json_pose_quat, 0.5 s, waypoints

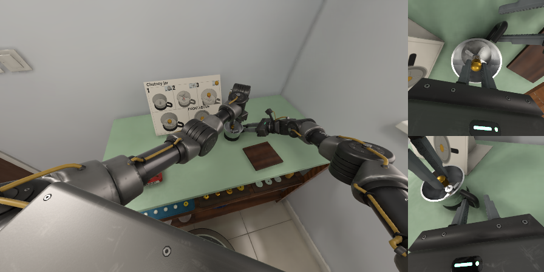R 740 -46 48, 25 81 -52, 95 -30 0, 35. L 693 35 80, 0 0 -100, -59 -81 0, 22. Base. Head 18 49. Camera 125 23 619, 62 20 -75, 31 -95 0
{"right": {"position": [0.740, -0.046, 0.048], "rotation": [0.289, -0.704, -0.517, -0.393], "gripper": 0.035}, "left": {"position": [0.693, 0.035, 0.080], "rotation": [0.002, 0.950, -0.312, 0.001], "gripper": 0.022}, "base": [0.000, 0.000, 0.000], "head": [0.314, 0.854]}

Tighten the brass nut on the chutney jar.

{"right": {"position": [0.741, -0.042, 0.046], "rotation": [0.287, -0.703, -0.517, -0.395]}, "left": {"gripper": 0.000}}
